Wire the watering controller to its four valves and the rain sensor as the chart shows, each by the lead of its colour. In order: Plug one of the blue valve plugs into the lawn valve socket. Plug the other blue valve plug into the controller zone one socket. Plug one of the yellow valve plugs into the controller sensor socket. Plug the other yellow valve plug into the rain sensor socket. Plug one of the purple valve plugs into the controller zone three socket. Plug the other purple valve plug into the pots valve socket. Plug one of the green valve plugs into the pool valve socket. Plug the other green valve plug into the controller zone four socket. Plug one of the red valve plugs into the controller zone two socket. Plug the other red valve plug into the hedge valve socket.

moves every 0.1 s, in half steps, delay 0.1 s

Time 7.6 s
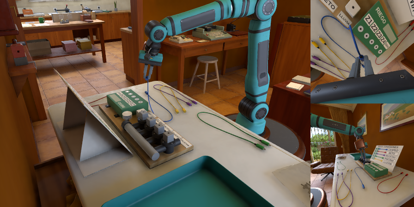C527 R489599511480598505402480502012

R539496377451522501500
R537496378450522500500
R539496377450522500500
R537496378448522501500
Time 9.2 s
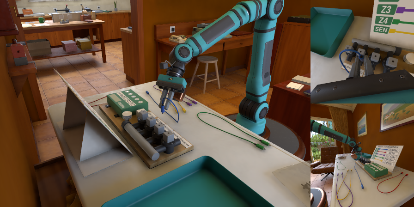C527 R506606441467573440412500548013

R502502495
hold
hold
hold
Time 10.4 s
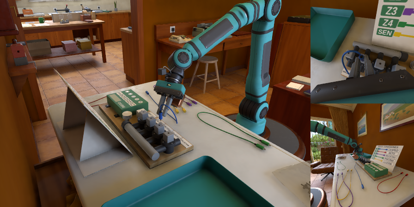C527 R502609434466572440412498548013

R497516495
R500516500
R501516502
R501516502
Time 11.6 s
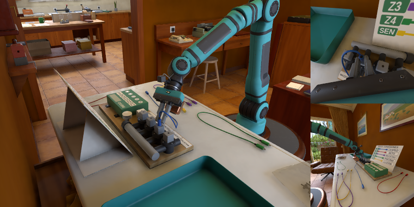C527 R502614433465570438412498548013

R503496501
hold
R503494501
hold
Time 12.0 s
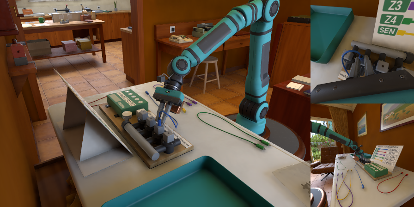C527 R502614433465572440412498548013

hold
hold
R501494502500500500510
R501494502500500500507
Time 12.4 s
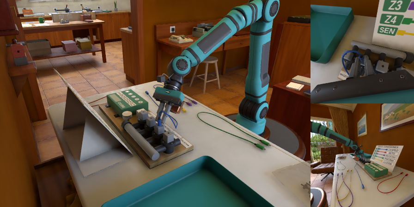C527 R502613433465572440412498548023

hold
R501498502
R505492509
R510478519
R521458539
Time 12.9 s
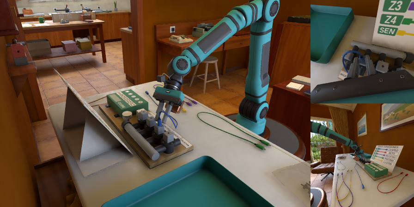C527 R502613434465572440412498548020

R528440560502500499500
R530432581508496498500
R529432600520492496500
R522444613532488496504
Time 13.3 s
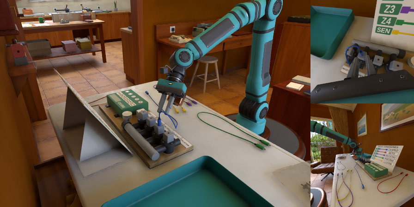C527 R506603445467574442411497546020

R514458620543486495500
R503474621547484495500
R494490621551482493500
R487502620551482493500
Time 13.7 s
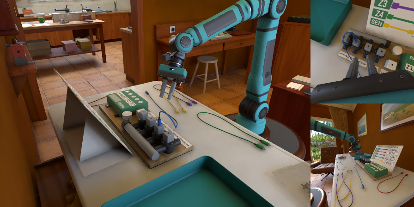C527 R508599460472585455408490539024

R482510619551482493500
R479516618551482493500
R476520617551482493500
R476522617553482492500
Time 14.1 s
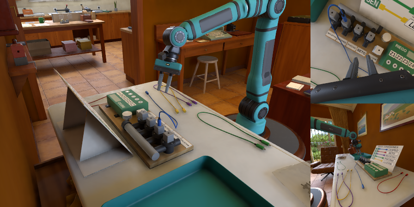C527 R505600479479595477405485526024

R476522617553484492500
R476520617551482493500
R477520614551482493500
R477520614551482493500
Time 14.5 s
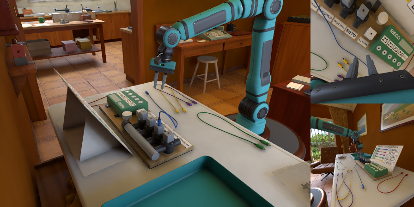C527 R501604496483599501402483512024

R477522614552482495500
R477520614552482495500
R477520614552482495500
R475520615553482492500
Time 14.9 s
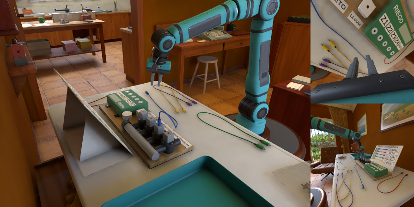C527 R497608516485595529401485496024

R475522613553482492500
R475524613551482493500
R477528610552482495500
R478536607550482496500
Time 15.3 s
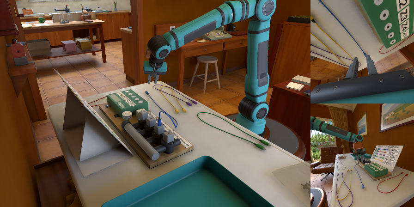C527 R493611532485586549401491485024

R476548604547482495500
R479558593538486495500
R482564577528490497500
R488564558517494498500
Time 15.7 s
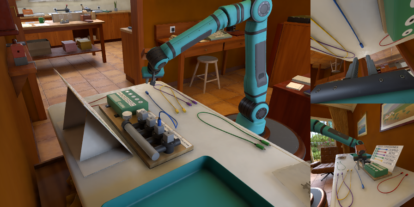C527 R490618547482573566403498476024

R492558540
R495544525
hold
hold
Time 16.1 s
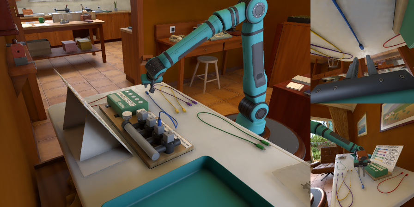C527 R488627554481569570403500474024

hold
hold
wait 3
R496512514500496500500
R492528527500490500500
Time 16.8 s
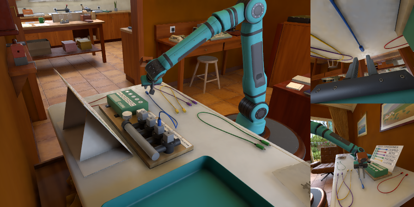C527 R488628554481569569404500473024

R489546535500486500500
R490554532501486502500
R496550522
R498538513
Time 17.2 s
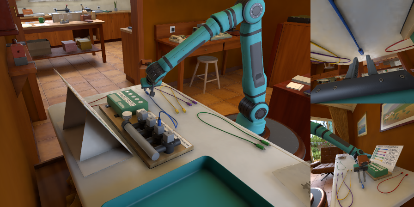C527 R486636559476569568406500467024

R501524506498498501500
hold
hold
R502498499500500500476
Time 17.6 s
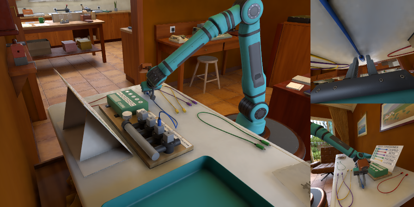C527 R486639560476569568406500466024

hold
hold
hold
hold
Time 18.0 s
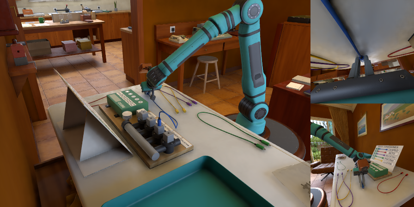C527 R486639560476569568406500466013

hold
R501476497498500501500
R501454493494502501500
R502430490482506501500
R502422487469510501500
R501422486459512499500
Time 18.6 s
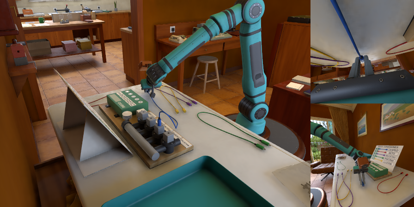C527 R486633559477572565405498468013

R500426484453514500500
R500430479450516500500
R500434475450516500500
R499436469450516500500
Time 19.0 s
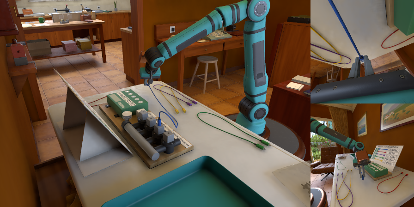C527 R486622556481586547403492477013

R498440462450516500500
R500446457450516500500
R500450450448516501500
R500456445448516501500
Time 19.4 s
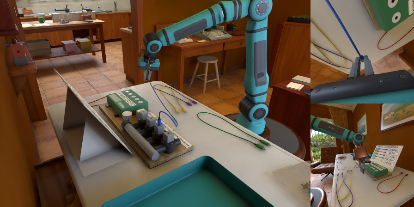C527 R486613551485596524401487488013

R500462441448516501500
R499470435450516500500
R498476433450516500500
R499484430450518500500
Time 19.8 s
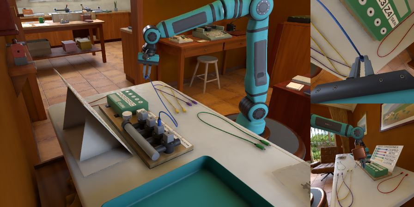C527 R486608540486599495401486502013

R499488430448518501500
R500494428448516501500
R498496428448516501500
R497500427450516500500
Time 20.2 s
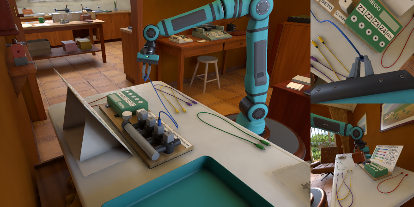C527 R485606530484595473402488514013

R498504428449516498500
R498508428449516498500
R496514429450516500500
R495522428454516499500
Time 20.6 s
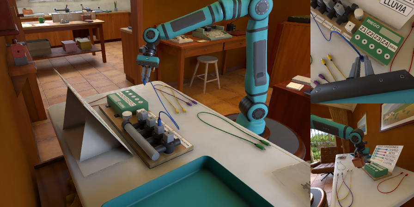C527 R484607519482585450403494524013

R493528427462514500500
R495532435473510501500
R495530448
R498522467
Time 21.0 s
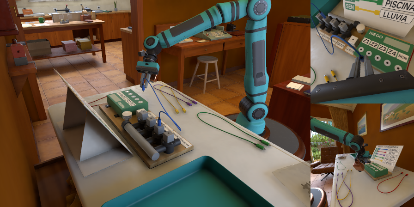C527 R483612507478573435405500532013

R499512482
hold
hold
hold
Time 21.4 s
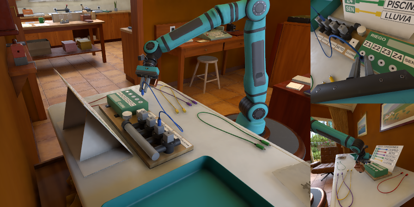C527 R483614505477572435405500532013

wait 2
R498498488
R494500476
R490504464
R488508461
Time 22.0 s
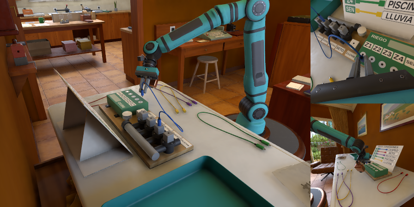C527 R482614502478572435405500532013

R490510464
R494514472
R497516481
R498518492
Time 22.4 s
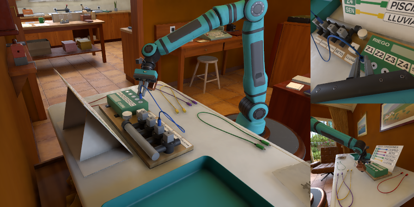C527 R480617497477572435405500532013

R499516498
R500516500
R502516499
R502522499
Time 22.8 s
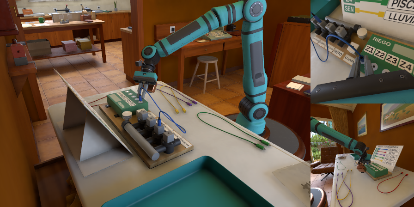C527 R480619497477572434405500532013

R502526499
R502530499
hold
hold
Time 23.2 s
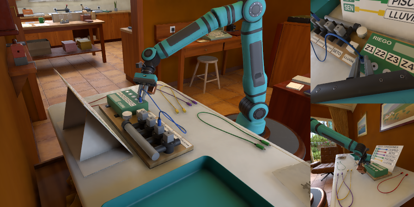C527 R480620497477571433405499532013

hold
R504508498
R504498498
R504494498
hold
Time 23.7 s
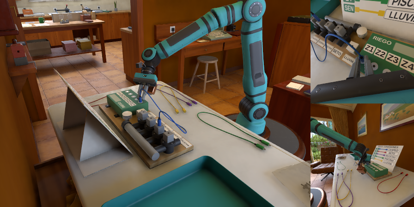C527 R480620497477571434405500533013

hold
hold
R502494499500500500510
R502494499498500501507
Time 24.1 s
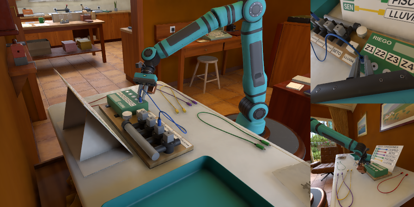C527 R480620497477572435405500533013

hold
hold
R503496501
R507486512
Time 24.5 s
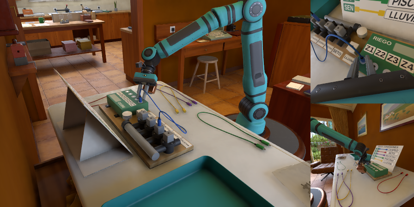C527 R480620497477572434405500533020

R511472526500498500500
R515460537500490509500
R517456541501480520500
R516462534502472529500
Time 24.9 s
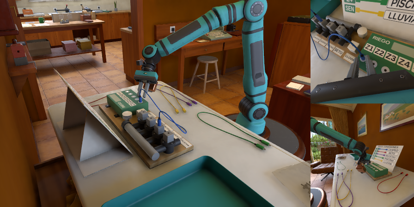C527 R482615502477571433404496529020

R515468528503466535504
R512474523502464538500
R513478520502462538500
R512480518500464538500
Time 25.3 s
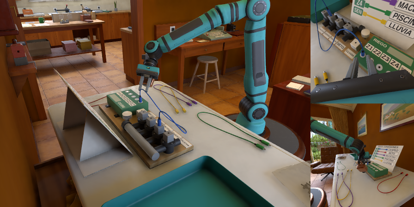C527 R484611506477567430403477510024

R514482518500464538500
R516482517500464538500
R517484516502464538500
R519484515502464538500
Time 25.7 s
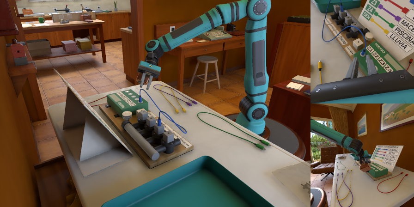C527 R485609508478563426408460494024

R519484515502464538500
R523486513502462538500
R522488511502462538500
R524490510502464538500
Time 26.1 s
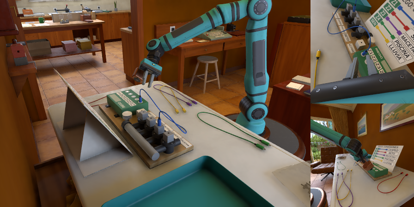C527 R489607511481560422423441474024

R525492509500464538500
R527492508499464537500
R527494508499464537500
R528496505502464538500
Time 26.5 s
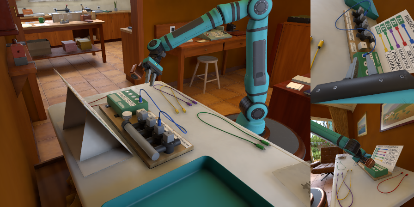C527 R492606512484556419441429462024

R527498504502464538500
R529498503502462538500
R528500501502462538500
R528502501502462538500
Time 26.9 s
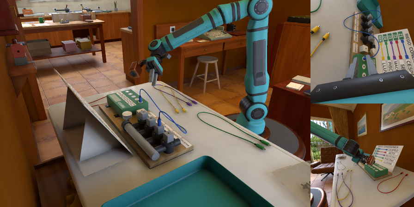C527 R496606513489554417465420452024

R530502500502464538500
R530504500500464538500
R529504498499464537500
R529506498499462537500
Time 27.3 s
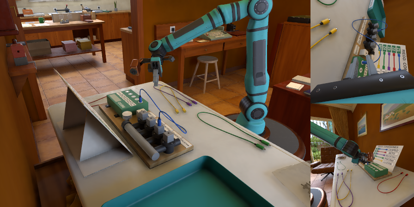C527 R500606513494553416492416447024

R528506497502462538500
R529506496502462538500
R529506496502464538500
R529508496502464538500
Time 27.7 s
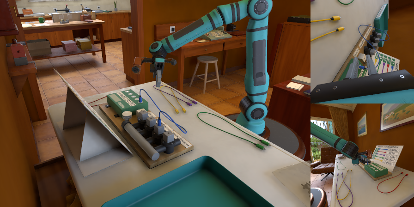C527 R504608513501553415520417448024

R529508496502464538500
R528508497502464538500
R528510497501462536500
R528510497501462536500
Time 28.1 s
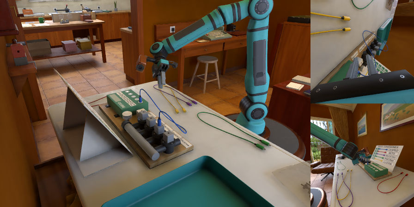C527 R508609512506555417546424453024

R527510495501462536500
R527512495502464538500
R527512495500464538500
R527514495500464538500
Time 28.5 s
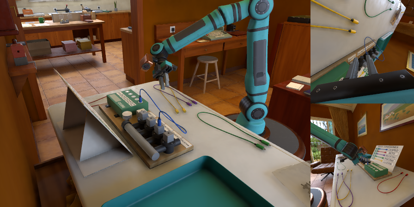C527 R513612511512558419571438466024

R527514495502462538500
R527514495502462538500
R527514495502462538500
R525516496502464538500
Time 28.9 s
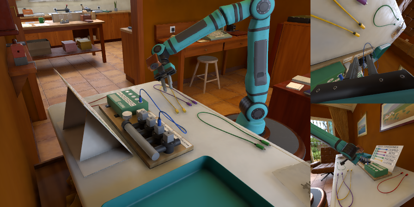C527 R516614511516561422587455482024

R522516495502464538500
R522518495502464538500
R521520493502464538500
R521522493501462536500
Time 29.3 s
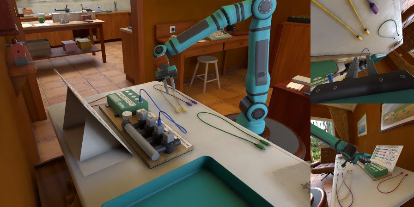C527 R520617510518565426597474500024

R520524494501462536500
R520530494501464536500
R520536491501466536500
R518542488501474527500
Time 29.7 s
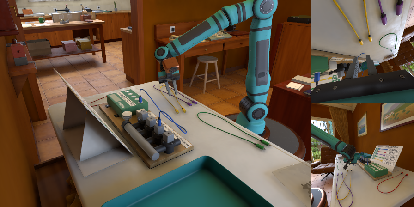C527 R522621509519569430598491517024

R516542487
R509532491502492508500
hold
hold
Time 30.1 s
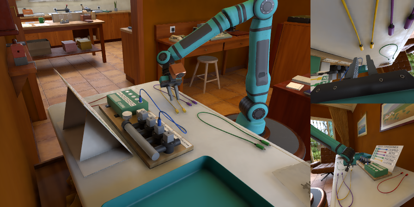C527 R524627507519571432596500526024

R503500501500500500500
hold
hold
hold
R506512486500504500500
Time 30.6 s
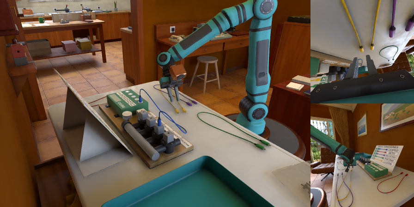C527 R524628507519571432596500527024

R510528472500506500500
R513544466500508500500
R511552469500508500500
R507548480
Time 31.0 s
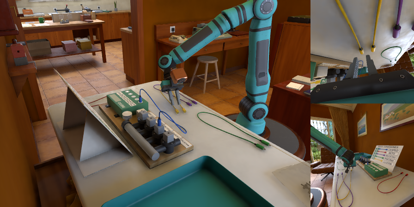C527 R526635502516571431597500523024

R505538488
R503524494
R504512498
hold
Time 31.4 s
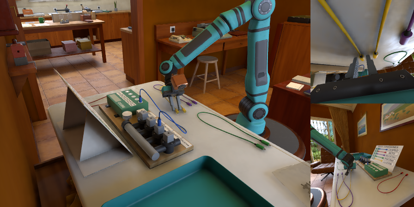C527 R526639501516571431598500522024

R501500502500500500476
hold
R502498499
hold
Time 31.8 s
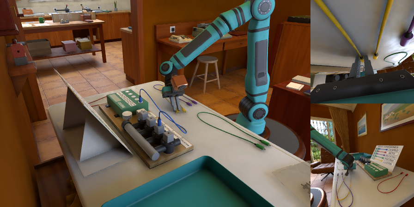C527 R526639501516571431598500522012

hold
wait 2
R509478509501500502500
R516456517502498504500
R524430528508492511500
